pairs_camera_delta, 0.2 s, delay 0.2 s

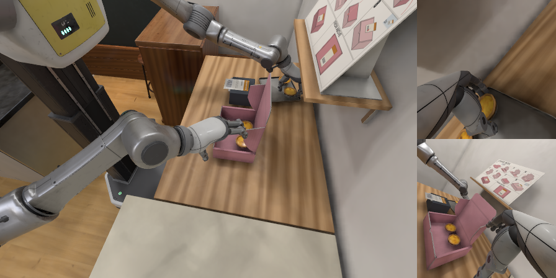R 35 10 536, 35 38 85, 79 -61 -6, 104, tips 9 -10 133, 25 113 135, 6 113 135, -12 113 131. L 395 -232 929, 11 51 85, -90 -32 31, 67, tips 12 -9 134, 25 -92 135, 6 -93 135, -11 -94 132. Base. Camera 1478, -3 -58 -81

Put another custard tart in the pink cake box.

R: position x=+0 y=+0 z=+0 thumb thumb_x=+0 thumb_y=+0 thumb_z=+1 index index_x=+1 index_y=+0 index_z=+0 | L: position x=+0 y=+0 z=+0 grip=-13 thumb thumb_x=+1 thumb_y=-6 thumb_z=+0 index index_x=+0 index_y=+8 index_z=+0 middle middle_x=+0 middle_y=+8 middle_z=+0 ring ring_x=+0 ring_y=+7 ring_z=+0 | base forward=+0 left=+0 turn_left=+0.0
